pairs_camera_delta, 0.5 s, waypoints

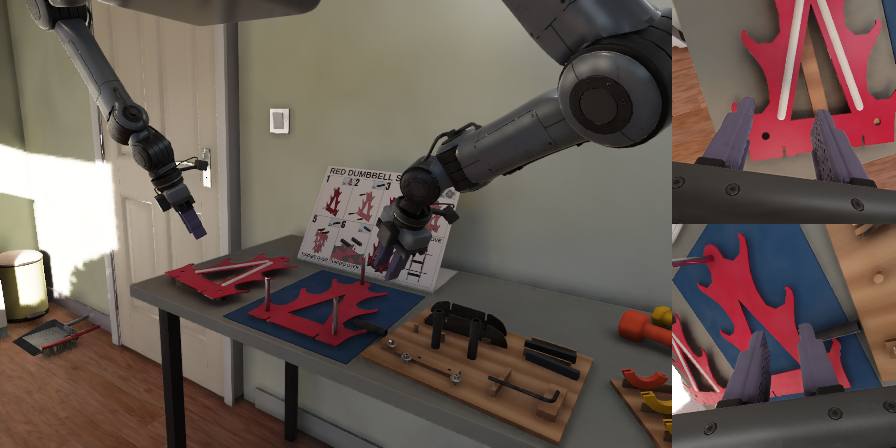R 100 84 840, -23 75 62, 48 65 -60, 28. L -342 14 1047, 33 84 43, 52 22 -83, 52. Base. Camera 400, 4 -97 -24

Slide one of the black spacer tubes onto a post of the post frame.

R: position x=-16 y=+45 z=-24 rotation rx=-19.0 ry=+28.1 rz=+36.0 | L: position x=+0 y=+0 z=+0
